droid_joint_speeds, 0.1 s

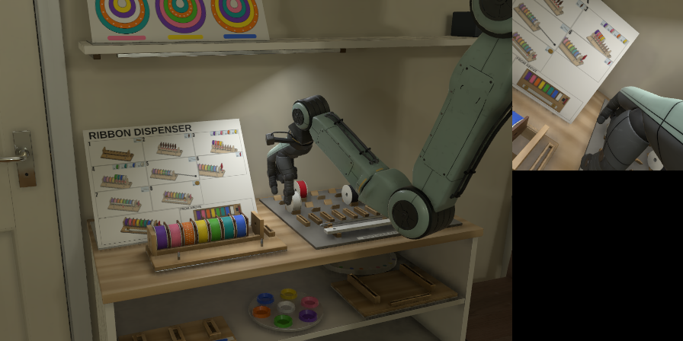R joints 1 15 107 -10 -86 15, 651 -31 99, -1 0 -100, 95 -32 -1, 42, tips 19 14 149, 19 98 150, 8 53 89, -13 48 79. Torso joints 672. Base. Camera -320 851 542, 74 -61 -28, -64 -77 0

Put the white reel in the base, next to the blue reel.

[0.41, 0.23, -0.41, 0.24, 0.24, -0.35, 0.64, 0.000, 0.000, 0.000, 0.000, 0.000, 0.000, 0.000, 0.000, 0.000, 0.000, 0.000, 0.000, 0.000, 0.000, 0.000, 0.00]
